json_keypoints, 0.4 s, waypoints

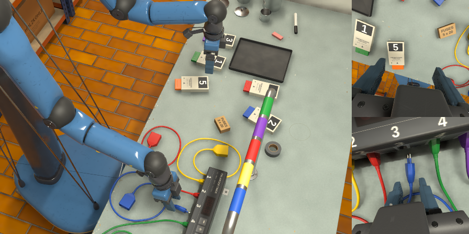R 539 -321 43, 25 -5 -97, -19 -98 0, 34. L 594 166 221, 0 0 -100, 0 -100 0, 94. Camera 665 -953 1427, -10 57 -81, 99 17 -1
{"right": {"points": [509.3, -315.2, 159.2, 544.2, -294.7, 43.1, 533.7, -347.6, 43.1]}, "left": {"points": [593.9, 165.8, 341.3, 593.7, 108.8, 221.3, 593.8, 222.8, 221.3]}}

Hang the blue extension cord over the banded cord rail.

{"right": {"points": [455.0, -332.7, 196.6, 481.2, -316.9, 78.6, 469.5, -358.2, 78.3]}, "left": {"points": [593.3, 165.7, 341.5, 593.2, 108.7, 221.5, 593.3, 222.7, 221.5]}}
